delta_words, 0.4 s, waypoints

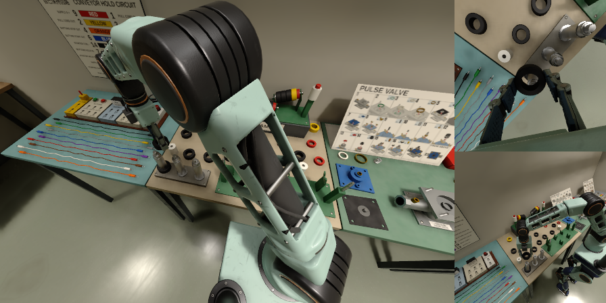R -264 457 390, 0 100 0, 67 0 -74, 58. Base. Camera 657, 0 80 59, 100 0 0

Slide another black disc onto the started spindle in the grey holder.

R left 28 down 22 near 24 tipaway 0 close 9 B500500500
